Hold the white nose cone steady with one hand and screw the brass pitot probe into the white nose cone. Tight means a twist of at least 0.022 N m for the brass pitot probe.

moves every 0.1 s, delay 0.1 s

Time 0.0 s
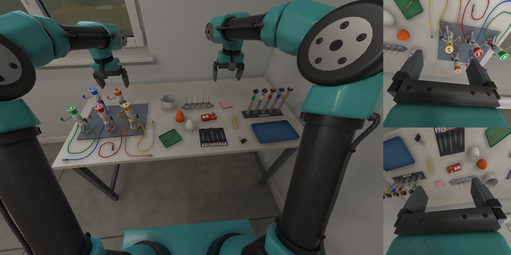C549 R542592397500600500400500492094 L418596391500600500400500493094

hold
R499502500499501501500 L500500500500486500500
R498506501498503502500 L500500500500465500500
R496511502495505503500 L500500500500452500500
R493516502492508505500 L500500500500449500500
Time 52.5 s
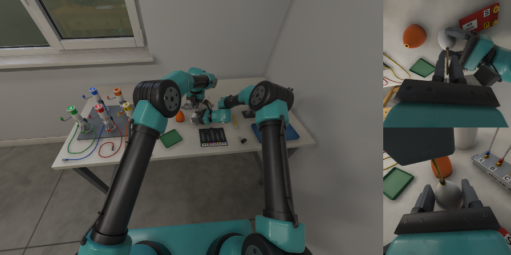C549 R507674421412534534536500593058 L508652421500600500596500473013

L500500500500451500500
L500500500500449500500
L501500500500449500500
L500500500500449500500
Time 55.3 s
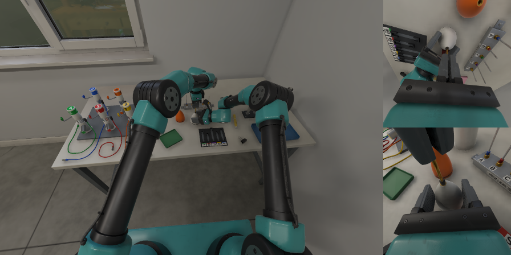C549 R507675421412534534536500593058 L508652421500600500502500600003

L500500500500547501500
L500500500500548500500
L500500500500548500500
L500500500500545500500
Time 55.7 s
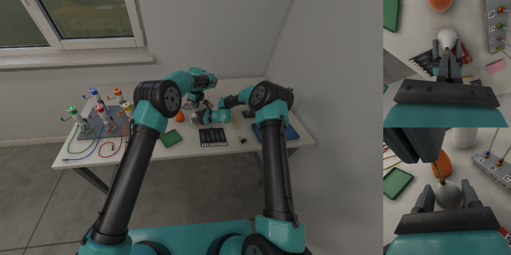C549 R507675421412534534536500593058 L508652421500600500561500579003

L500500500500528500500
L500500500500510500500
hold
hold
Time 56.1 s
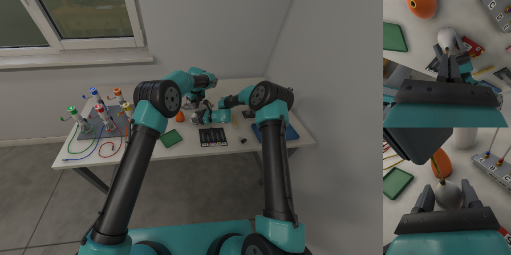C549 R507675421412534534536500593058 L508652421500600500584500554003

L499500500500509500500
L499500500500518500500
L500500500500520500500
L500500500500520501500
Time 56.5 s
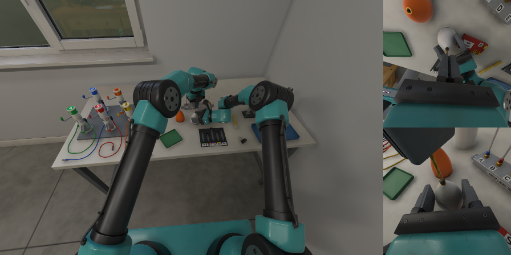C549 R507675421412534534536500593058 L508652421500600500594499535003

L500500500500520501500
L500500499500519500500
L500500499499512500500
hold
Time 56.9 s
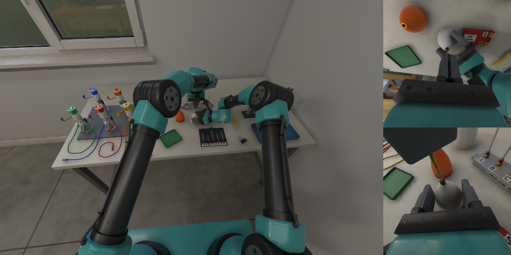C549 R507675421412534534536500593058 L508652421500600500599500510003

L499500500
hold
L499500500500501500500
L500500500500509501500
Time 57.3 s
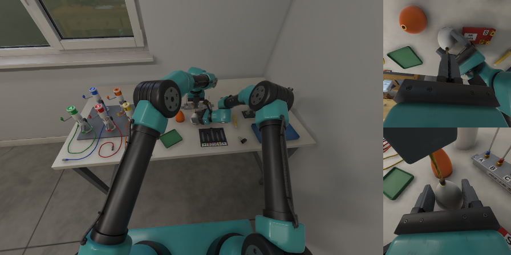C549 R507675421412534534536500593058 L508652421501600500600499509003

L500500500500517501500
L500500500500520500500
L499500500500520500500
L499500500500520500500
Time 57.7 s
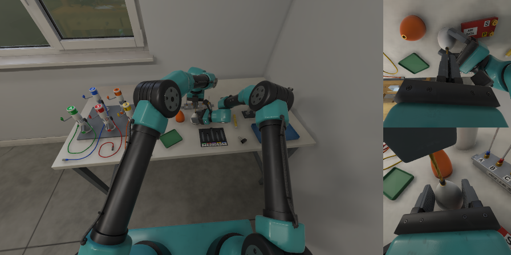C549 R507675421412534534536500593058 L508652421500600500598500481003

L500500500500519501500
L500500500500512501500
hold
hold
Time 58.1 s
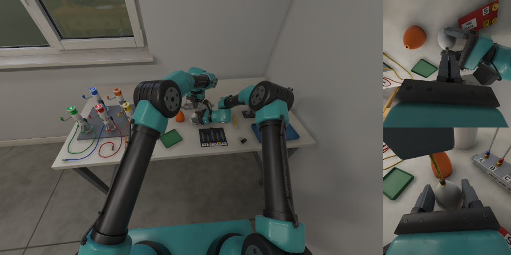C549 R507675421412534534536500593058 L508652421500600500593500464003

R500500500500499500515 L499500500500500500522
hold
R500500500500500500500
hold
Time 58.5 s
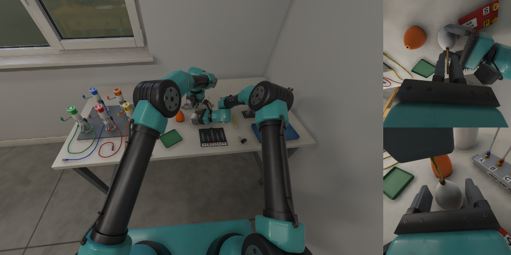C549 R507675421412534533535500594073 L508652421500600500593500464021

hold
hold
R501500499 L500499500500500500503
R506498498 L500492499
R512495496 L500483498500500500507
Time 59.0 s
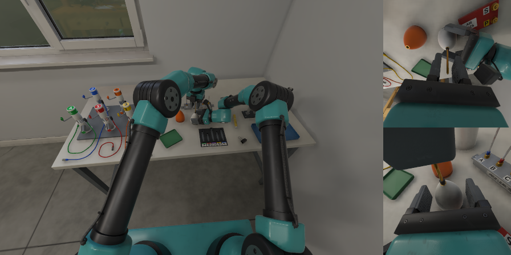C549 R508675421412534533535500594073 L508652421500600500593500464028

R518491493 L498473496
R523489491 L494469493
R527486490 L487471486
R526485490 L481479481500500500504
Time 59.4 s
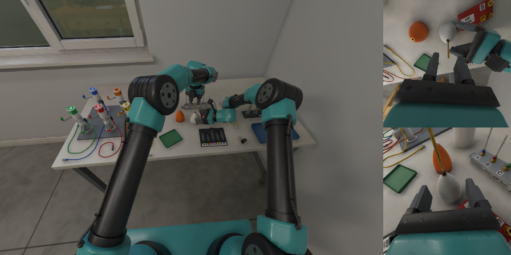C549 R517670418412534534536500593073 L506640418500600500593500464035

R526482491 L475483478
R524482491 L474487477
R518486493 L480491482
R512491495 L487495488
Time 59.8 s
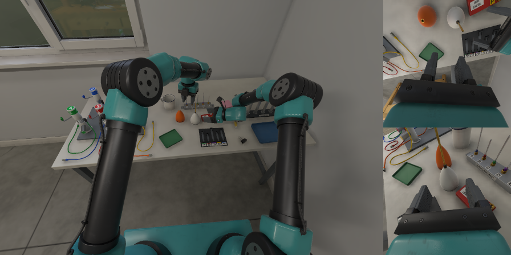C549 R527663414412534533536500593073 L496633409500600501593500464039

R505495498 L494498495
hold
hold
hold
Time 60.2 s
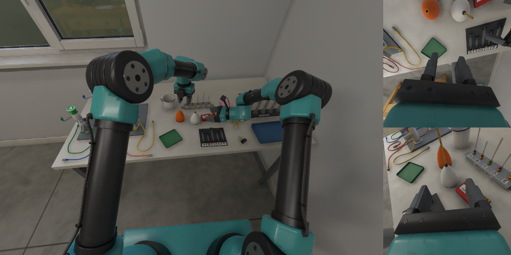C549 R530661413412534533536500593073 L493632407500600500593500464039

hold
hold
hold
hold
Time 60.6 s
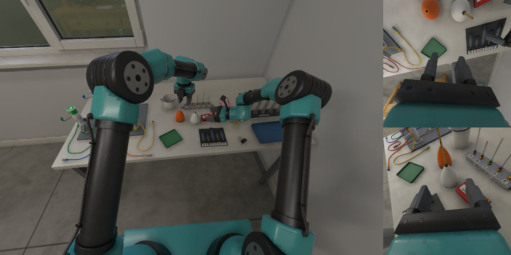C549 R529661413412534533535500594073 L494632407500600500593500464039

hold
hold
hold
hold
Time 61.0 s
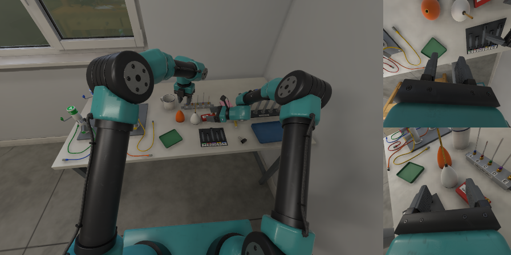C549 R529661413412534533535500594073 L494632407500600500593500464039

done
